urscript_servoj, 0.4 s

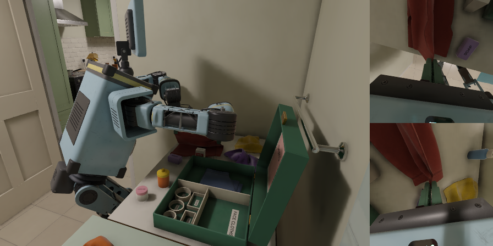R joints 121 65 -104 119 -104 56 -66, 502 -262 882, 34 25 -91, 75 51 42, 5. L joints 124 -7 -94 104 -89 90 57, 330 -102 927, 11 7 -99, -81 -57 -13, 3. Torso joints 396. Base. Camera -236 -1012 1389, 53 77 -36, 82 -57 0
servoj([2.1058, 1.1366, -1.8164, 2.0822, -1.8072, 0.9809, -1.1542]) # right
rq_move(245) # right
servoj([2.1682, -0.1271, -1.6365, 1.8231, -1.5562, 1.5684, 0.9898]) # left
rq_move(249) # left
set_torso([0.396])
set_base([0.000, 0.000, 0.0000])

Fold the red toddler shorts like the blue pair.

servoj([2.0310, 1.2048, -1.8449, 2.1246, -1.9192, 0.8717, -1.1386]) # right
rq_move(255) # right
servoj([2.0653, -0.2172, -1.7220, 1.8001, -1.6639, 1.5358, 1.0686]) # left
rq_move(255) # left
